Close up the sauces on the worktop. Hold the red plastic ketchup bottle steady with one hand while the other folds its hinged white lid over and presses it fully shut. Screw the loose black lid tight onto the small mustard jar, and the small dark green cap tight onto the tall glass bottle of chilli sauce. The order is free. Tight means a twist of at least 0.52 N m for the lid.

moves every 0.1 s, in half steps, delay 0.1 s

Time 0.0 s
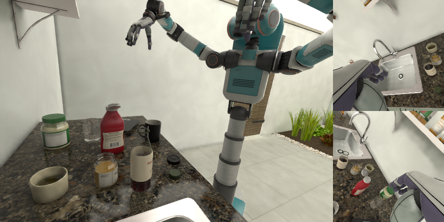C516 R471477450500600500442500418093t515490622i521603619m504605623r487605619l472601598e513440547 L554473367500600500558500582093t515510622i521397619m504395623r487394619l472398598e644459375

hold
R500504500 L500504500e493514498
R500514500e496522499 L500514500e488538496
R500530500e494542500 L500530500e485560493
R500544500e492552501 L500544500e483572493
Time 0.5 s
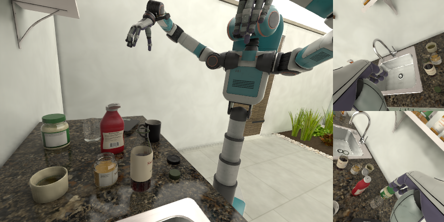C516 R471479450500600500442500418093t515490622i521603619m504605623r487605619l472601598e513442547 L555476366500600500558500582093t515510622i521397619m504395623r487394619l472398598e643462375

R500550500e492554503 L500552500e483578493
R500546500e494550502 L500546500e485568495
R503542501e496548501 L501544502e488560496
R503540501e497546499 L501540502e489558498
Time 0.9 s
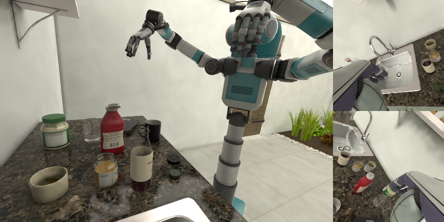C516 R470490450500600500442500418093t515490622i521603619m504605623r487605619l472601598e511453547 L554486366500600500558500582093t515510622i521397619m504395623r487394619l472398598e640478373

R500542500e497548499 L500542500e486560497
R500542500e496548499 L500542500e486560497
R500540500e496546499 L500540500e486558497
R501536502e496544499 L503536501e487556498
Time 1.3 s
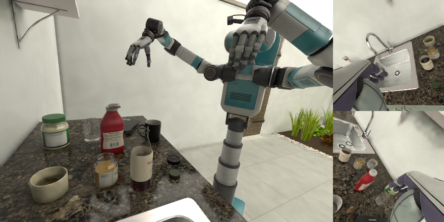C516 R471498450500600500442500418093t515490622i521603619m504605623r487605619l472601598e510464547 L554495366500600500558500582093t515510622i521397619m504395623r487394619l472398598e637492373

R503534501e498544501 L503536501e487556498
R503528501e499542498 L501530502e482554498
R501518502e499532498 L501518502e479544501
Le482526502
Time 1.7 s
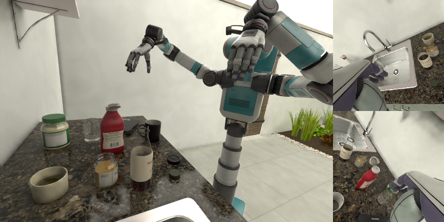C516 R471506450500600500442500418093t515490622i521603619m504605623r487605619l472601598e510473547 L554503366500600500558500582093t515510622i521397619m504395623r487394619l472398598e634504372

Re500500500 Le494508502
hold
hold
hold
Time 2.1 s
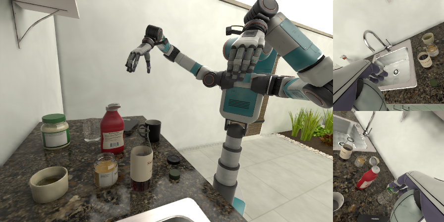C516 R471506450500600500442500418093t515490622i521603619m504605623r487605619l472601598e510475547 L554503367500600500558500582093t515510622i521397619m504395623r487394619l472398598e632507372

hold
Ri501500500r500496501
Rm501500500r500473503l501488505
Ri502500500m502500500r501445490l504462505
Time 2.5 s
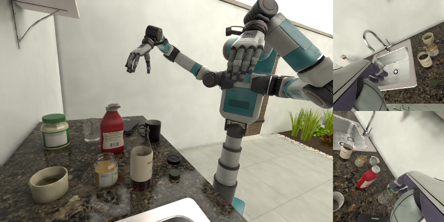C516 R471507450500600500442500418093t515490622i522603619m504605623r487603620l472601599e510475547 L554503367500600500558500582093t515510622i521397619m504395623r487394619l472398598e632507372

Rm502500500r503438468l508441489
Rr504454457l509446470
Rr502480471l507470472
Rr501495489l504489480
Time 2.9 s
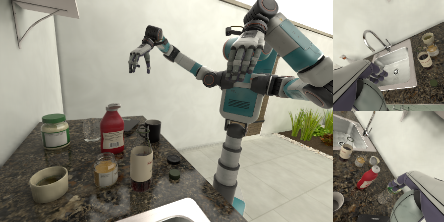C516 R470507450500600500442500418093t515490622i523603619m506605623r491534588l480538585e510475547 L554504366500600500558500582093t515510622i521397619m504395623r487394619l472398598e632507372

Rr500499497 L503498503
R504500505498500501500t500503500i500498501m500497500r501499495l502498494
R499508504496500501500t500506500i500495502m500494500 L499498503
R494520506492498501500t500509500i500492502m500491500
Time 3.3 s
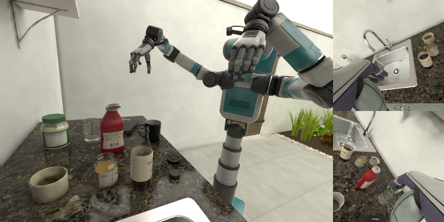C516 R471507450500600500443500418093t515491622i523603619m506605623r491532581l482532572e509476547 L555503367500600500557500582093t515510622i521397619m504395623r487394619l472398598e632507372

R492534513484498502500t500511500i500490503m500489500r500500499
R493542517479498501500t500511500i500491502m500489500
R495542515479496501500t500511500i500493502m500489500 L501498504
R495544504482494502500t500510500i500492501m500489500 L501500497
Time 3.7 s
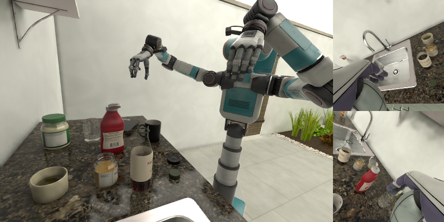C516 R469514453499599487444488418072t515504622i523591622m506591623r492532578l482532570e507490554 L554503367500600500558500582093t515510622i521397619m504395623r487394619l472398598e631507373

R497544499482494502500t500508500i500493500m500495500e477684478 L502502495
R507556489480492503500t500506500i500496500m500495500e492682465
R518572472480486503500t500502500i500497500e510646469 L502498499
R533564450491482503500t500498500i500497500 L500498500
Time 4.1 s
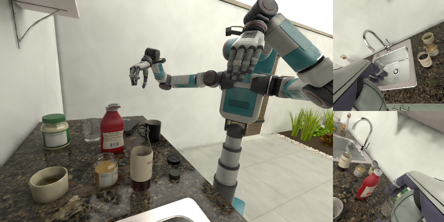C516 R470526451498596472449475418054t515514622i523584623m506582623r492532578l482532570e503527551 L554503367500600500557500582093t515510622i521397619m504395623r487394619l472398598e632507372

R545544431501480504500t500499500
R550532427508482504500i500499500m500498500e476486458 L503500501
R548526427511484500500t500510499i500496500m500494499r500499497l501500498e475524426
R549524423511482500500t500501500i501500500m501500500r500500499l500500501 L500500500
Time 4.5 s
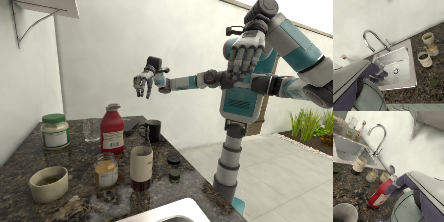C516 R479536436500596473462475411052t515513622i523581623m506580623r492532578l482532570e502533544 L555503367500600500557500582093t515510622i521397619m504395623r487394619l472398598e632507372

R551524418511480502500m500502500
R555526416512480504500t500497500i500501500r500500501
R555524416512482504500
R555526416511482502500
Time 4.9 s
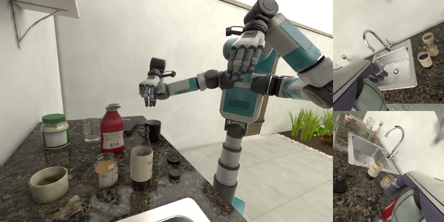C516 R489541421501598481474482405050t515515622i524581623m506580623r492532578l482532571e498541522 L555504367500600500558500582093t515510622i521397619m504395623r487394619l472398598e632507372

R555526416511480502500
R555526416511480502500
R555526416511482502500
R553530417510482503500
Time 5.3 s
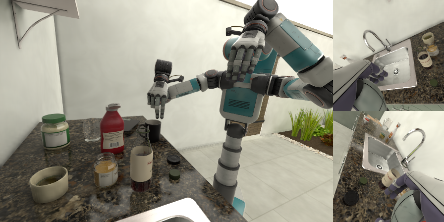C516 R502547400502600492490492401050t515515622i523580623m506580623r492531578l482532571e499544500 L555504366500600500557500582093t515510622i521397619m504395623r487394619l472398598e632507372

R547536419510482503500
R541544419508486504500
R533552420505488502500
R526560425503492501500
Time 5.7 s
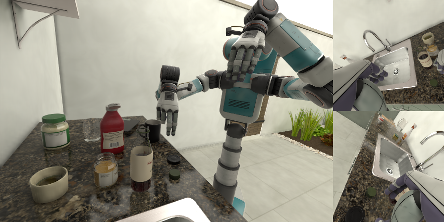C516 R512556382500600499503499400050t515515622i523580623m506581623r492531578l482532571e504545481 L555504366500600500558500582093t515510622i521397619m504395623r487394619l472398598e632507372

R519566429500494500500
R514564438498496501500
R509556448498496501500
R505542460
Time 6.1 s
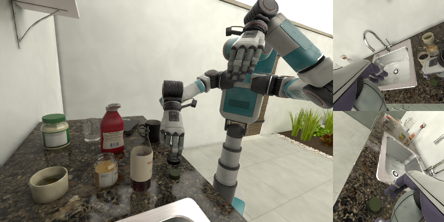C516 R516570367500600501508501400050t515515622i523580623m506581623r492531578l482532571e512548469 L555504366500600500558500582093t515510622i521397619m504395623r487394619l472398598e632507372

R504526475 L501498502
R502514489
hold
R500500500
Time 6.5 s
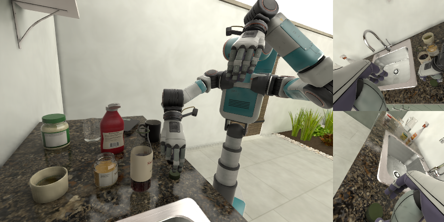C516 R516575362500600500508501400050t515515622i523580623m506581623r492531578l482532571e515549464 L555503366500600500557500582093t515510622i521397619m504395623r487394619l472398598e632507372

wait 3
R501498502
hold
R501498502
hold
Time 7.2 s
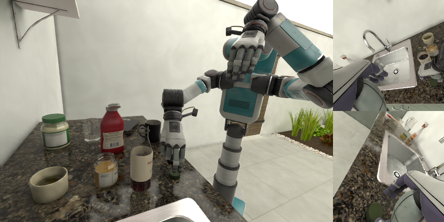C516 R516575362500600500508500400050t515515622i523580623m506581623r492531578l482532571e515549464 L554503367500600500558500582093t515510622i521397619m504395623r487394619l472398598e632507372

hold
R501504502
R501512502
R501522502499498498500
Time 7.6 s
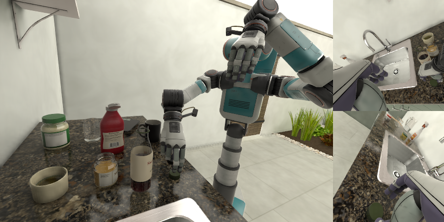C516 R516575362500600500508500400050t515515622i523580623m506581623r492531578l482532571e515549464 L555503366500600500558500582093t515510622i521397619m504395623r487394619l472398598e632507372

R501528502
R501528502
R501526502
R501520502
